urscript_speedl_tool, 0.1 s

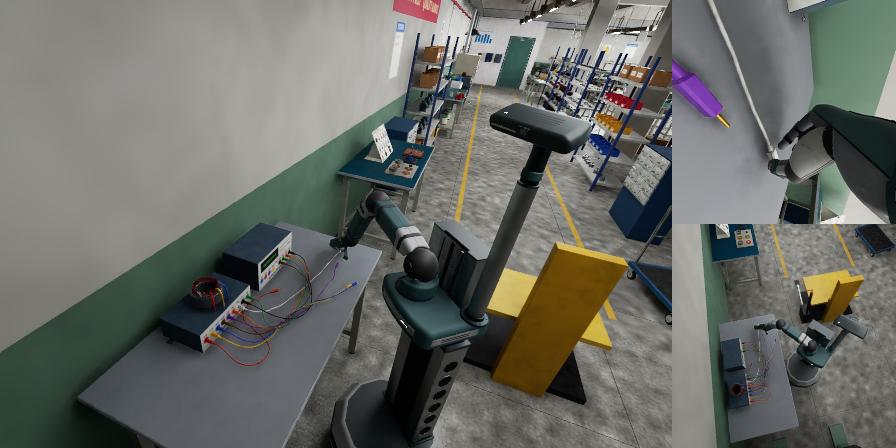R 112 1087 1556, 31 79 54, -88 2 48, 9, tips 15 30 124, 15 64 124, 6 43 74. Base. Camera 1108, 4 51 86, 100 -8 0

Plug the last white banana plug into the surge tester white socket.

speedl(in_tool([0.011, -0.004, 0.016, 0.00, 0.00, 0.00]), a=5)
rq_move(241)
set_thumb([0.003, 0.025, 0.001])
set_index([0.005, -0.020, 0.008])
set_middle([0.000, 0.000, 0.000])
set_base([0.000, 0.000, 0.00])
